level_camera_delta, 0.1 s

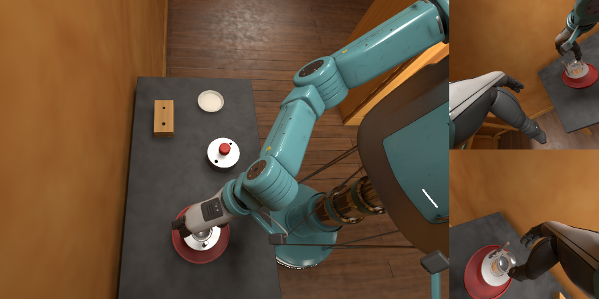R 19 570 73, -1 100 0, -97 -1 -26, 59, tips 15 10 125, 24 83 125, 6 84 125. L 210 443 -96, 0 100 0, 96 0 28, 96, tips 15 12 123, 21 -106 124, 4 -106 125. Base. Camera 742, 11 91 41, 99 -12 0

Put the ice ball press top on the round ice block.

R505470516500500500501t500499500i500501500m500500500 L500500500
